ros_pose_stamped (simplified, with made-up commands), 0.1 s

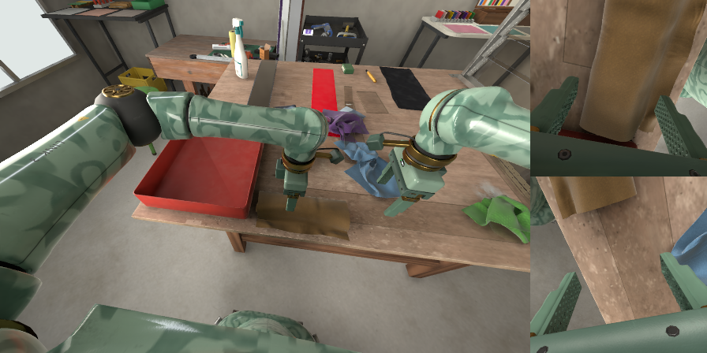R 449 -243 127, -1 -1 -100, 100 -6 -1, 81. L 457 -23 76, 1 -1 -100, -100 0 -1, 78. Base. Head 8 52. Camera 182 10 490, 61 9 -79, 14 -99 0
right_pose: {position: {x: 0.4490, y: -0.2428, z: 0.1272}, orientation: {x: -0.729, y: -0.684, z: 0.006, w: 0.000}}
right_gripper: {position: 0.0809}
left_pose: {position: {x: 0.4565, y: -0.0228, z: 0.0765}, orientation: {x: 0.708, y: -0.706, z: 0.005, w: 0.001}}
left_gripper: {position: 0.0784}
base: {forward: 0.0000, left: 0.0000, turn_left: 0.000}
head: {pan: 0.139, tilt: 0.906}

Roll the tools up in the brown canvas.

right_pose: {position: {x: 0.4496, y: -0.2092, z: 0.1188}, orientation: {x: -0.720, y: -0.693, z: 0.004, w: 0.005}}
right_gripper: {position: 0.0869}
left_pose: {position: {x: 0.4560, y: -0.0155, z: 0.0769}, orientation: {x: 0.706, y: -0.708, z: 0.004, w: 0.001}}
left_gripper: {position: 0.0854}
base: {forward: 0.0001, left: 0.0001, turn_left: 0.000}
